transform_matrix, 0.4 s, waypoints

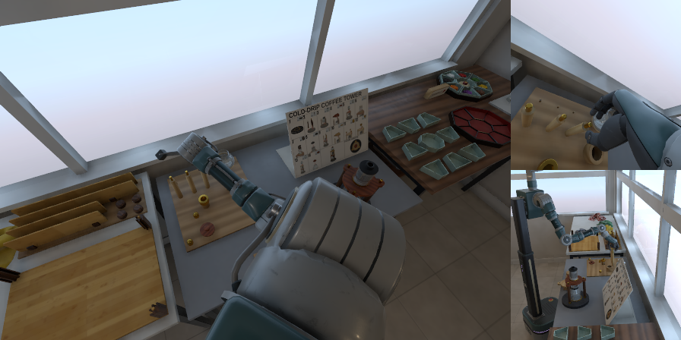R 529 -441 171, 0 -1 -100, 63 -77 0, 30, tips 15 24 124, 24 68 125, 6 70 125, -10 41 66, -21 39 59. Base. Head -61 53. Camera 88 -70 843, 29 -53 -80, -88 -48 0
matrix: 0.774 0.633 -0.004 0.529 0.633 -0.774 -0.005 -0.441 -0.007 0.001 -1.000 0.171; gripper: 0.030; thumb: 0.015 0.024 0.124; index: 0.024 0.068 0.125; middle: 0.006 0.070 0.125; ring: -0.010 0.041 0.066; little: -0.021 0.039 0.059
base: 0.000 0.000 0.000
head: -1.070 0.921

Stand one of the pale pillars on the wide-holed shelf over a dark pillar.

matrix: 0.774 0.633 -0.004 0.529 0.633 -0.774 -0.005 -0.440 -0.006 0.001 -1.000 0.133; gripper: 0.018; thumb: 0.015 0.031 0.124; index: 0.024 0.061 0.125; middle: 0.006 0.064 0.125; ring: -0.010 0.040 0.065; little: -0.022 0.039 0.059
head: -1.069 0.921
